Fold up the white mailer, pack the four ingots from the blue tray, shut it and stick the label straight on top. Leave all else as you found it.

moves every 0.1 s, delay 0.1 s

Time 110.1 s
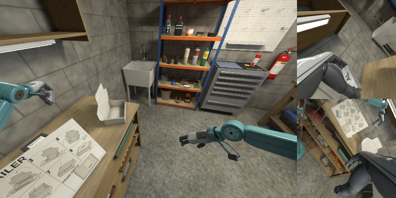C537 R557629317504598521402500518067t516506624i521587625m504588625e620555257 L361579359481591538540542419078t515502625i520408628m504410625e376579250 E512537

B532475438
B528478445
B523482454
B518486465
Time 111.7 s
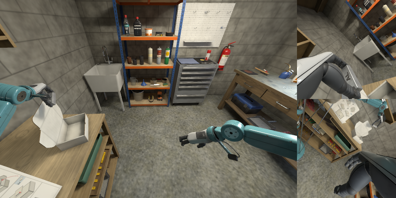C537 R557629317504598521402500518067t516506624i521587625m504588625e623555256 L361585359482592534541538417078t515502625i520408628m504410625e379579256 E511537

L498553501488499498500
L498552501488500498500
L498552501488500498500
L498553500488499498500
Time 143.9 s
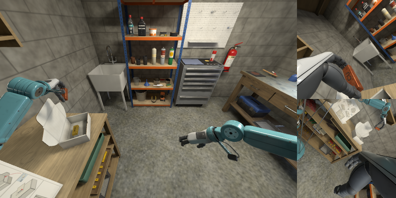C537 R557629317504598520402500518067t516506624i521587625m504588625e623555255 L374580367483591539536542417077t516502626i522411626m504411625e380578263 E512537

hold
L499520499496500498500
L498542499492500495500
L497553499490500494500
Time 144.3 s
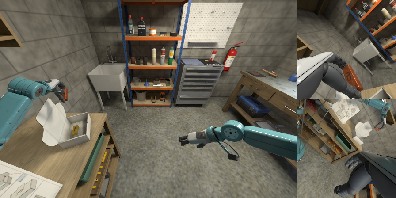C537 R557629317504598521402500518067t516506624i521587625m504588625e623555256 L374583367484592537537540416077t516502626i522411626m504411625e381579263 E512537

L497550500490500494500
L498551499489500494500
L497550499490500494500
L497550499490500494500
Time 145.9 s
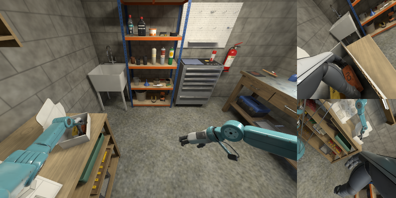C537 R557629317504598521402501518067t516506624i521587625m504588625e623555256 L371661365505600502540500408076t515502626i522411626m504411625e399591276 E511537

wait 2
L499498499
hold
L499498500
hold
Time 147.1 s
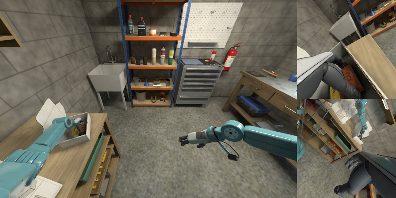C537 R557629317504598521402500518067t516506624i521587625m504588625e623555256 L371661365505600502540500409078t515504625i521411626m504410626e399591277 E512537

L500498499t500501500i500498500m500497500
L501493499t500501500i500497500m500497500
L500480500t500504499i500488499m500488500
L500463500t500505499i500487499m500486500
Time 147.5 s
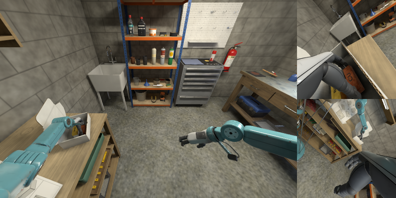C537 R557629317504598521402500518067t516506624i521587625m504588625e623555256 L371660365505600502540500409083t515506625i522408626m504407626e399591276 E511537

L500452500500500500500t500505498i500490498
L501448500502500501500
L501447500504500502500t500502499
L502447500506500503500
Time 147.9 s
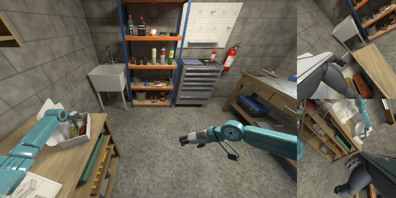C537 R557629317504598521402500518067t516506624i521587625m504588625e623555256 L371641365504600504541502409096t515510623i521397625m504394626e392589270 E511537

L502447500508500505500t500501500
L503447500509500505500
L503447500510500505500
L502447500510499505500e488489492
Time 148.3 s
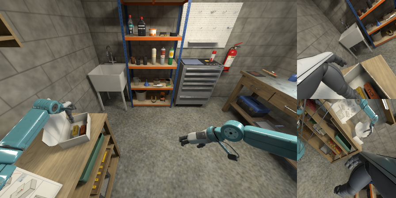C537 R557629317504598521402500518067t516506624i521587625m504588625e623555256 L372618366497599515540515410096t515512623i521398625m504394626e386585265 E511537

L503448500509499505500
L503447501509500506500
L502447501510500506500
L502448500510500506500
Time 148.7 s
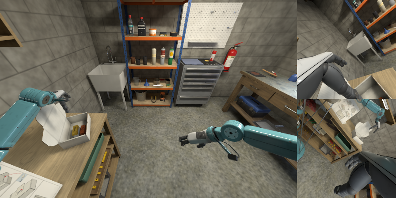C537 R557629317504598521402500518067t516506624i521587625m504588625e623555256 L372595366489595529539531413096t515512623i521398625m504394626e382581262 E511537

L502460500507500504500
L501480500
L500495500501500500500
hold
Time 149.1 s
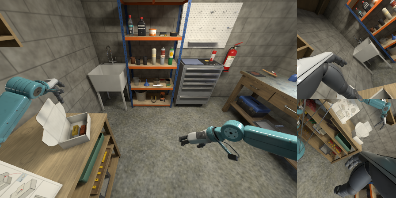C537 R557629317504598521402500518067t516506624i521587625m504588625e623555256 L373579367483591538537542417096t515512623i521398625m504394626e380577263 E511537

hold
hold
L500501501
hold
L501501500
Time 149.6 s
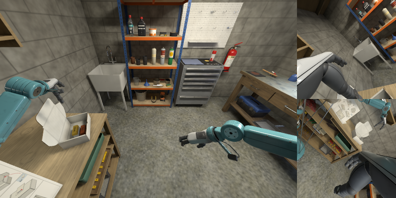C537 R557629317504598521402500518067t516506624i521587625m504588625e623555256 L373579367483591539537542417096t515512623i521398625m504394626e380577263 E511537

hold
hold
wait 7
B497502505
B492506515
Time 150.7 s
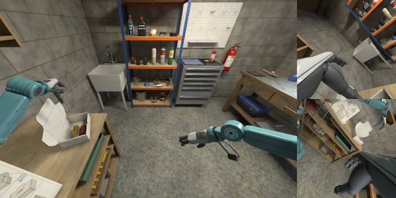C537 R557629317504598521402500518067t516506624i521587625m504588625e623555256 L373579367483591539537542417096t515512623i521398625m504394626e380578263 E511537

L498500499 B487511527
B482516539
B476519549
B471522557
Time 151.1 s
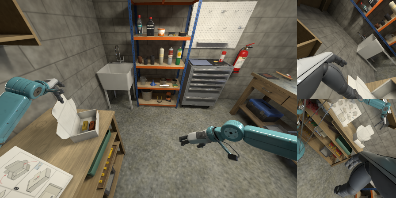C537 R557629317504598520402500518067t516506624i521587625m504588625e623555256 L373579367483591539537542417096t515512623i521398625m504394626e380578263 E511537

B468524563
B465526569
B463528573
B462529575
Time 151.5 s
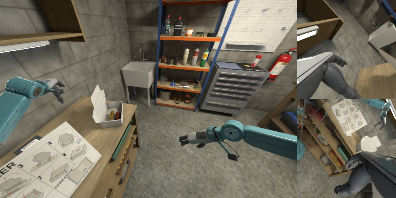C537 R557629317504598520402500518067t516506624i521587625m504588625e623555255 L373579367483591539537542417096t515512623i521398625m504394626e380578263 E511537

B462528576
B463527574
B465526570
B468525565
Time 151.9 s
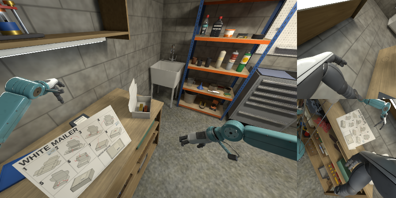C537 R557629317504598520402501518067t516506624i521587625m504588625e623555256 L373579367484591539537542417096t515512623i521398625m504394626e380578263 E512537

B471523558
B475519550
B480515540
B486512530
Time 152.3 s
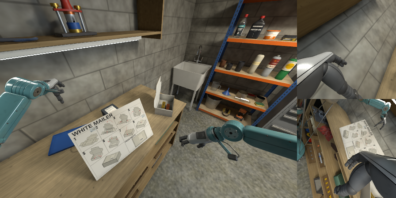C537 R557629317504598520402501518067t516506624i521587625m504588625e624555256 L373579367484591539537542417096t515512623i521398625m504394626e381578263 E512537

B492508519
hold
hold
hold
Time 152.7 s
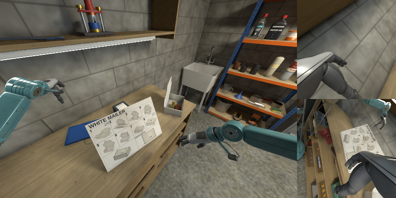C537 R557629317505598521402501518067t516506624i521587625m504588625e624555256 L373579367484591539537542417096t515512623i521398625m504394626e381578263 E512537

hold
hold
hold
hold
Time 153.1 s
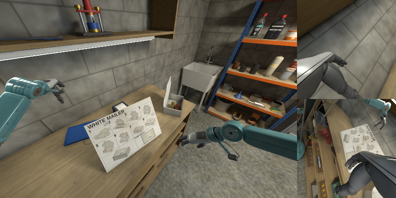C537 R557629317504598521402500518067t516506624i521587625m504588625e623555256 L373579367483591539537542417096t515512623i521398625m504394626e380578263 E511537

hold
hold
L508520503497500497500
L517540506494500493500
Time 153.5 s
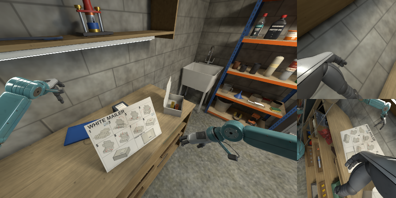C537 R557629317504598521402500518067t516506624i521587625m504588625e623555256 L373579367483591539537542417096t515512623i521398625m504394626e380578263 E511537

L521550508493500492500
L520549508493500492500
L520548507493500492500
L521548507493500492500
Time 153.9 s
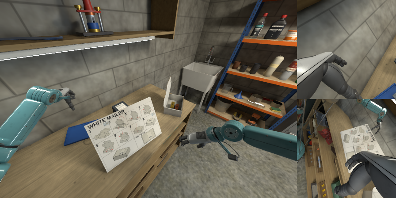C537 R557629317504598521402500518067t516506624i521587625m504588625e623555256 L381598369493595530541530414096t515512623i521398625m504394626e385584265 E511537

L521549507493500492500
L520549507493500492500
L520549507493500492500
L520549507493500492500
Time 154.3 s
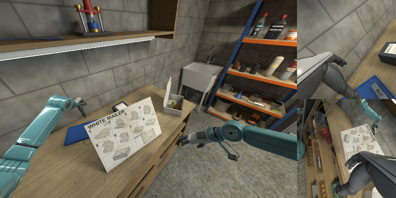C537 R557629317504598521402501518067t516506624i521587625m504588625e623555256 L390619372505598519544515411096t515512623i521398625m504394626e393590269 E511537

L518549507493499493500
L516549506494499494500
L510551503497500496500
L504549501
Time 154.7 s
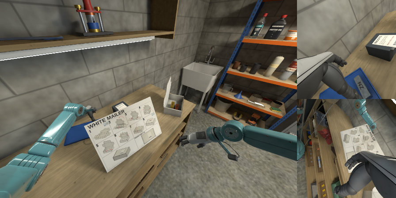C537 R557629317504598521402501518067t516506624i521587625m504588625e623555256 L398640375516598509545501411096t515512623i521398625m504394626e402594275 E511537

L501531500500500500500
L500511500
hold
hold
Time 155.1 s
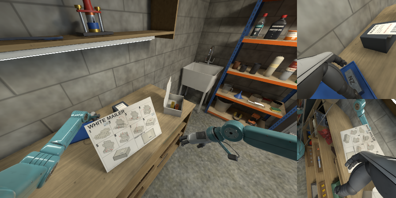C537 R557629317504598521402500518067t516506624i521587625m504588625e623555256 L400654375517598508545500411096t515512623i521398625m504394626e407596277 E512537

hold
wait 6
L500501500t500498501i500498500m500501500
L499508501t500490501i500504500m500506500
L499515502t500484501i500510500m500512500
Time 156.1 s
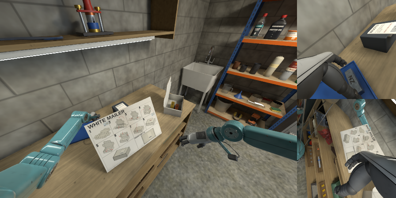C537 R557629317504598521402500518067t516506624i521587625m504588625e623555256 L399654375517598509545500411096t515511623i521397625m504394626e407596277 E511537

L500516501t500487501i500512500m500511500
L500513500i500509500m500511500
L499509500t500507499i500504500m500504500
L500507500i500499500m500505500
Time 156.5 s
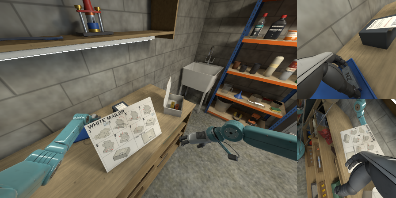C537 R557629317504598521402500518067t516506624i521587625m504588625e623555256 L399660376517598509545500411078t516501625i521408625m504407626e409596279 E511537

L500504500t500492501i499507500m500502499
Lt500477502i499515500m500507499
Lt501467500i499521499m500509499
Lt501470500m500510499
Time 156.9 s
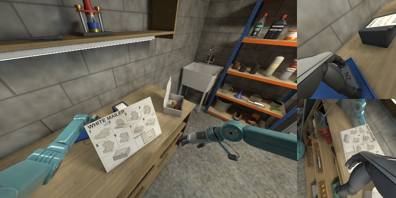C537 R557629317504598521402500518067t516506624i521587625m504588625e623555256 L399661376517598509545500411077t515502625i521410625m504409625e409596280 E511537

L500499500t501470499i500522499m500512499
L500494500
L500485500
L500466501m500510499
L500450501
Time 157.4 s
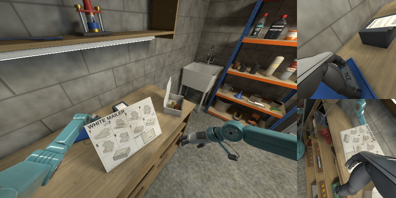C537 R557629317504598520402500518067t516506624i521587625m504588625e623555255 L399659375517598508545500411077t515502625i521411626m504410625e409596278 E511537

L500441501
L501440501500501500500e482487500
L505442503501503500500e485485504
L510444506501504500500e491485509
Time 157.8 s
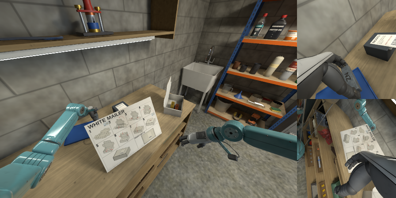C537 R557629317504598521402500518067t516506624i521587625m504588625e623555256 L399637376516598509545500411077t515502625i521411626m504410625e402593276 E511537

L516447510502506500500e497486514
L521450513503507501500e501486517
L526453516503509501500
L530455517503511501500
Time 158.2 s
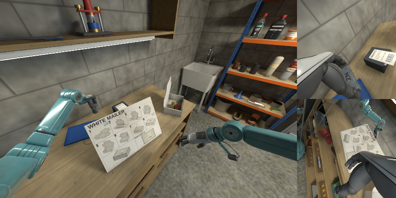C537 R557629317504598520402500518067t516506624i521587625m504588625e623555256 L406615379516598510538504407077t515502625i521411626m504410625e400587281 E511537

L534458518504512501500
L537461518505513502500
L539466516505513502500
L541470514504512501500t503469500
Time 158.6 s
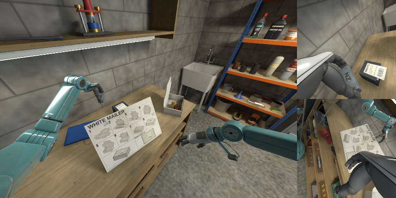C537 R557629317504598521402501518067t516506624i521587625m504588625e623555256 L420597387516598513521510403077t515502625i521411626m504410625e405581291 E511537

L544474511504512501500
L547478509505512501500
L550484506505513502500
L553488504505513502500
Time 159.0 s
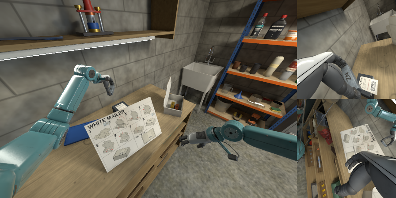C537 R557629317504598521402501518067t516506624i521587625m504588625e623555256 L438587393516597516503516401077t516502625i521411626m504410625e413577299 E511537

L555492503505512501500
L556495501504512501500
L557495501504512501500
L557495501505513502500
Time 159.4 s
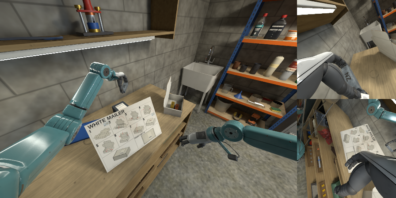C537 R557629317504598521402501518067t516506624i521587625m504588625e623555256 L461583394517597520484522404077t516502625i521411626m504410625e423576303 E511537

L557495501505512502500
L557495500504512501500
L557495501504513501500
L557495501505513501500
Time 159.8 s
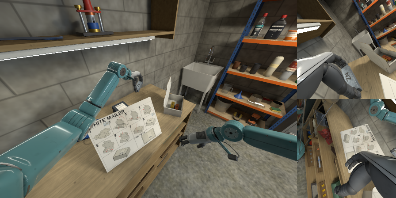C537 R557629317504598521402501518067t516506624i521587625m504588625e623555256 L486582395518596522467527410077t516502625i521411626m504410625e436574307 E512537

L556495501505512501500
L556495500505512502500
L557494500505512502500t500469500i499520499
L553495501504511501500
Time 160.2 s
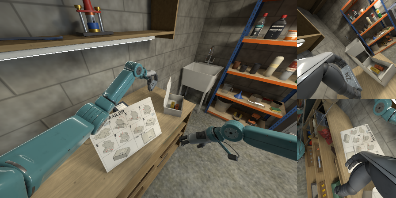C537 R557629317504598521402501518067t516506624i521587625m504588625e623555256 L510580396520595525450532420077t516502625i521411626m504410625e450568309 E511537

L533496500503507501500
L511498500
L499499500
L498499500500500499500
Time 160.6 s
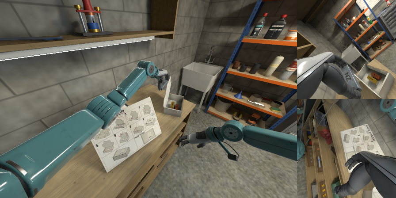C537 R557629317504598521402500518067t516506624i521587625m504588625e622555256 L525579397521594527441534427077t516502625i521411626m504410625e460561309 E511537

hold
hold
hold
hold
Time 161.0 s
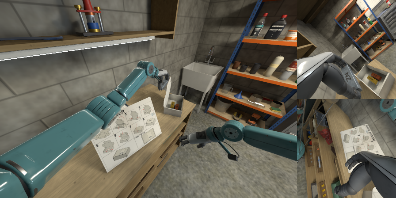C537 R557629317504598521402500518067t516506624i521587625m504588625e623555256 L525579397522594527441534427077t516502625i521411626m504410625e460561309 E511537

B500499501
B501496503
B503492506
B505487510
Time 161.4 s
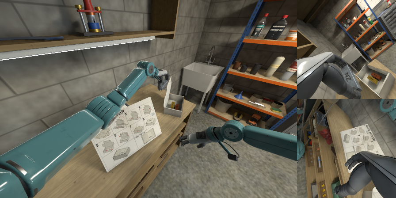C537 R557629317504598521402501518067t516506624i521587625m504588625e623555255 L525579397522594527441534427077t516502625i521411626m504410625e460561310 E512537

B506483514
B507479517
B508475520
B510471523
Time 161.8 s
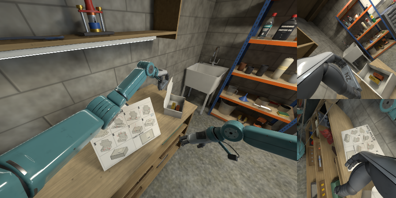C537 R557629317504598521402501518067t516506624i521587625m504588625e622555254 L525579397522594527441534427077t516502625i521411626m504410625e460561310 E512537

B511467526
B512464530
B514460533
B516457535
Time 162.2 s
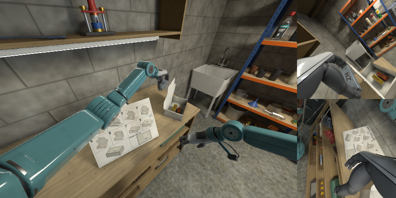C537 R557629317504598521402501518067t516506624i521587625m504588625e621555254 L525579397522594527441534427077t516502625i521411626m504410625e459561310 E511537

B517454537
B518451540
B519447543
B520445545
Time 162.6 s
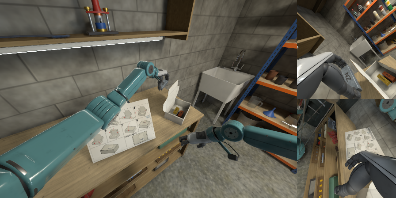C537 R557629317504598520402501518067t516506624i521587625m504588625e620555253 L525579397522594527441535427077t516502625i521411626m504410625e459561310 E512537

B520443547
B521441548
B523438550
B524436552
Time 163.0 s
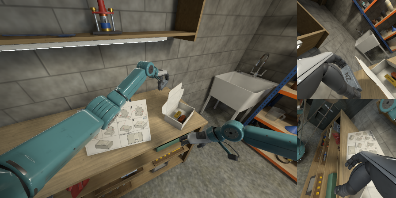C537 R557629317504598521402501518067t516506624i521587625m504588625e620555253 L525579397522594527441535427077t516502625i521411626m504410625e458561310 E512537

B524435553
B525434554
B525433555
B525433555
